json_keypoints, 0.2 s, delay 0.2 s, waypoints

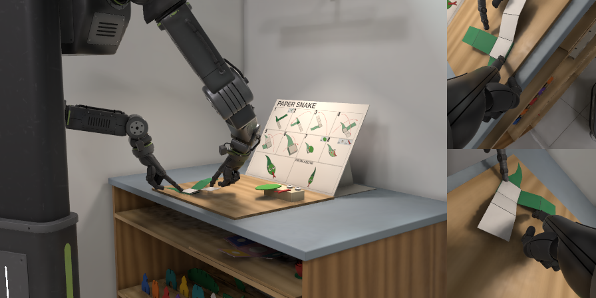R 488 -213 16, -8 -11 -99, 55 82 -14, 0, tips 22 70 73, 22 120 81, 5 34 54, -8 31 49, -20 31 46. L 402 8 16, -27 23 -94, -69 63 35, 0, tips 22 -70 73, 23 -131 65, 4 -34 53, -8 -32 49, -20 -31 45. Base. Camera -969 -843 381, 90 40 -15, 40 -92 -1
{"right": {"points": [498.1, -199.4, 135.3, 482.6, -221.0, 17.9, 493.7, -204.6, 15.1], "thumb": [22.0, 70.0, 73.4], "index": [22.3, 120.2, 81.5], "middle": [4.5, 33.8, 53.6], "ring": [-8.3, 31.3, 49.3], "little": [-19.8, 31.4, 45.7]}, "left": {"points": [433.9, -20.0, 128.2, 395.2, 13.9, 19.3, 408.9, 1.3, 12.3], "thumb": [22.2, -70.2, 73.3], "index": [23.3, -130.8, 64.8], "middle": [4.2, -34.2, 53.4], "ring": [-7.9, -31.7, 49.1], "little": [-19.6, -31.1, 45.4]}, "base": [0.0, 0.0, 0.000]}

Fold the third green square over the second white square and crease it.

{"right": {"points": [503.6, -181.7, 141.6, 487.9, -203.7, 24.3, 499.3, -187.3, 21.4], "index": [22.3, 120.3, 81.7], "middle": [4.5, 33.8, 53.5], "ring": [-8.1, 31.3, 49.3], "little": [-19.8, 31.5, 45.7]}, "left": {"points": [438.7, -24.9, 125.7, 397.1, 12.4, 19.0, 410.8, 0.1, 11.2], "thumb": [22.6, -70.2, 73.4], "index": [22.1, -121.4, 81.3], "middle": [4.2, -34.2, 53.3], "ring": [-7.8, -30.8, 49.9], "little": [-20.6, -31.4, 45.7]}, "base": [-0.2, -0.5, 0.000]}
